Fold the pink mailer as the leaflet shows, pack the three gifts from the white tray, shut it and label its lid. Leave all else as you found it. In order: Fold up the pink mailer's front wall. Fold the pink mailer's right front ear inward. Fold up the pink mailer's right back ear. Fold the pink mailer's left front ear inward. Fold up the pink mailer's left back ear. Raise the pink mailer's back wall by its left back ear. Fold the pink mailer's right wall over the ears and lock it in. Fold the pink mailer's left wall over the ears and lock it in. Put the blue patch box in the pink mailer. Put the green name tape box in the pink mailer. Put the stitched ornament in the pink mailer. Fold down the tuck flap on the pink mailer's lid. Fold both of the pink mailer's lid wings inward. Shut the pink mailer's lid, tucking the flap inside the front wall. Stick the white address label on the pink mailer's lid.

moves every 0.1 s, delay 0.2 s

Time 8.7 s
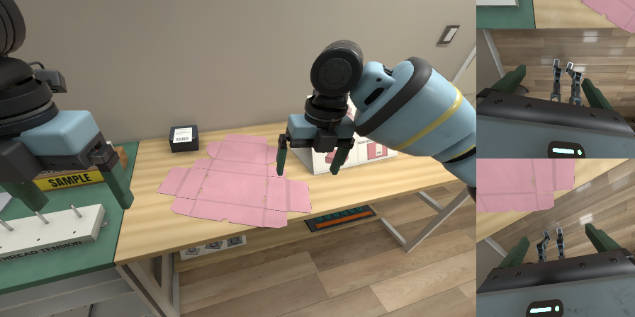C539 R537574333501600501600499503110e598549295 L446555296500600500600500502110e378533275 E498538

R500502500
hold
hold
L500499499
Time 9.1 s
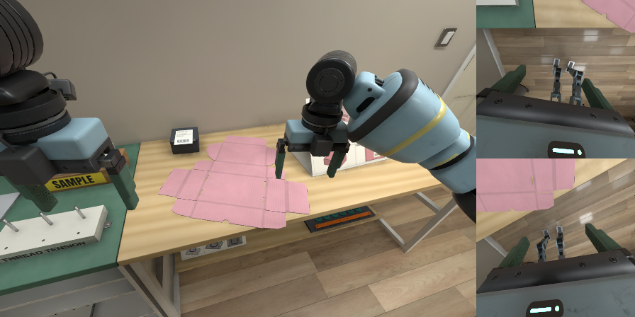C539 R537577334501600500600499503110e596552295 L446557298500600499600500502110e379535276 E498538

B504498501
B514493502
B526486503
B537480505
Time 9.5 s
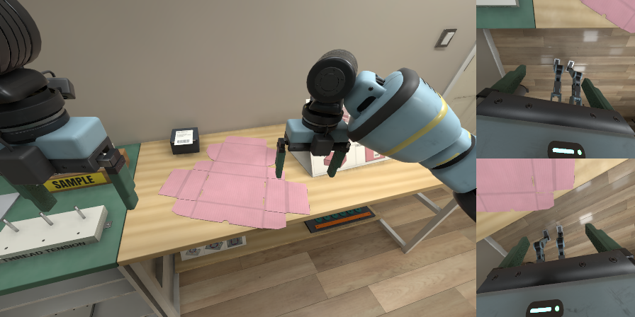C538 R537576334501600501600499503110e596552295 L446557298500600500600500502110e379535276 E498538

B546476506
B552473507
B555471507
B556470508
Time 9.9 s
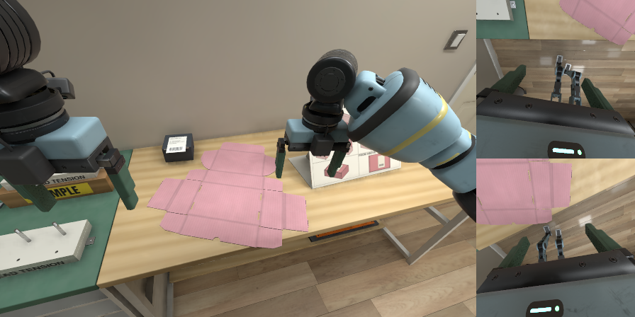C538 R537577334501600501600499503110e595552292 L446557298500600499600500502110e378535273 E498538

B555471507
B552473507
B546476506
B537481505
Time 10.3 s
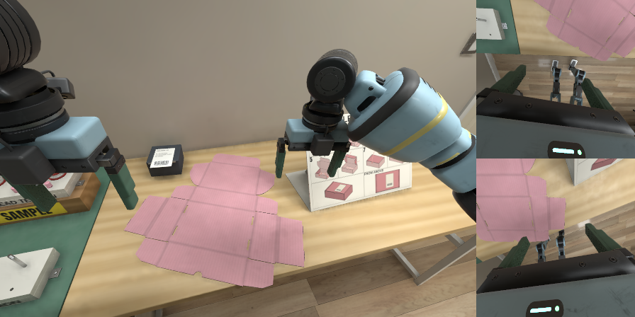C539 R537577334500600500600500503110e595552292 L446557298500600499600500502110e377535273 E498538

B527486503
B515492502
hold
hold
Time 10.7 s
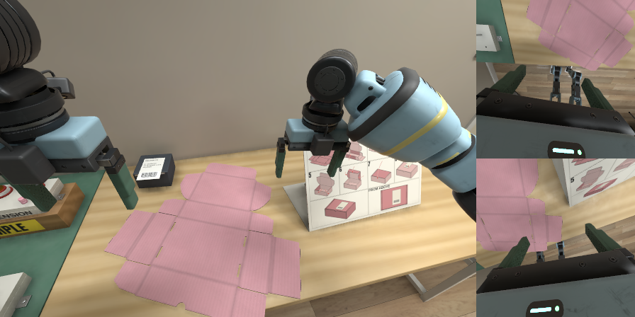C539 R537577334500600500600500503110e595552293 L446557297500600499600500502110e378535274 E498538

hold
hold
hold
hold
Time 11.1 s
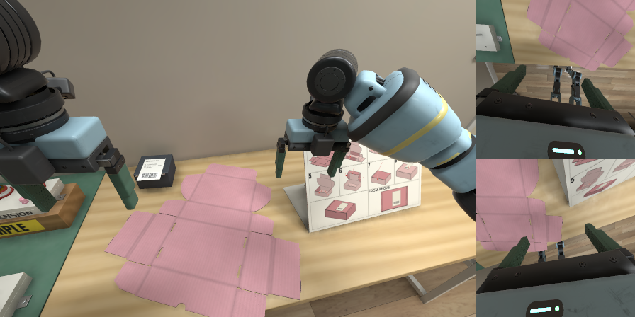C538 R537576334501600501600499503110e596552296 L446557298500600499600500502110e379535276 E498538

hold
E501501
E512514
E534539
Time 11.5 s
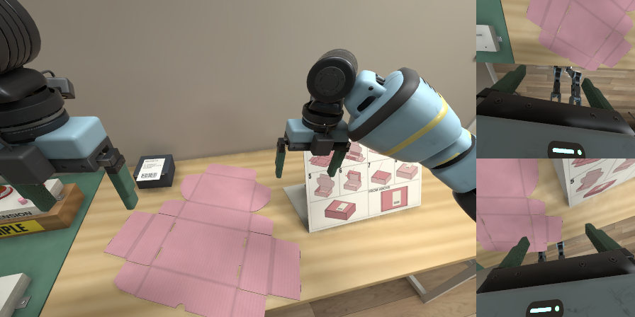C539 R537577334501600501600499503110e596552295 L446557298500600499600500502110e379535276 E498538

E556564
E565574
E554562
hold
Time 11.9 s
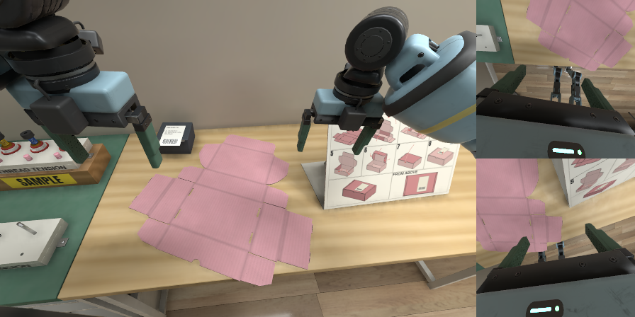C548 R552573330501600500599499488110e605549282 L457553307500600499599500487110e387532295 E507548

hold
hold
hold
hold
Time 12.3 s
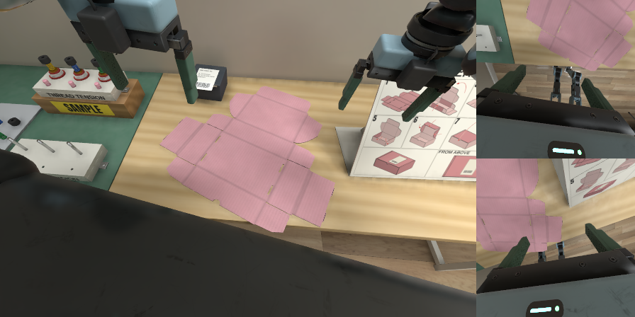C558 R566570324501600500597499474110e611545269 L468550315500600499596500473110e398529314 E515558

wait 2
R490506496500495500460e501495499 L503508503500501499460e498499499
R479513491500490500460e502490499 L506516506499502499460e496498498
R467520486500485500460e500488501 L509525509499502498460e495499498
R459525482500480500460e496486505 L512532512499503497460e497506499
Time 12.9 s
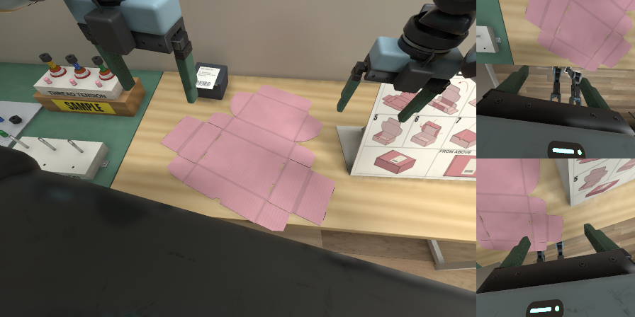C558 R563572323501600500598499478099e611545269 L469553316501600499596499472093e398529314 E516558

R455527480500478500460e490492509 L514537514499504496460e501514502
R454528480500478500460e484504513 L515540515499504496460
R453529480500477501460e479513515 L515541515499504496460
R453529479499477501466 L516540515499504496472
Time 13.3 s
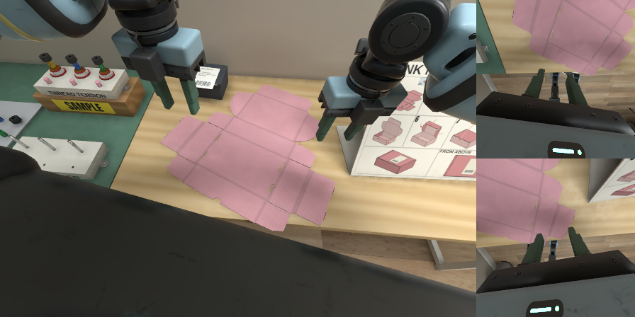C558 R546583315501600501600499507041e610540271 L475567321505600497594495467036e397531314 E516558

R453529479499478500500 L516540515499504496500
R453529479500478500500 L515540515499505496500
R453529480500477501500 L515540516499504496500
R453529479500477501500 L515541516499504497500
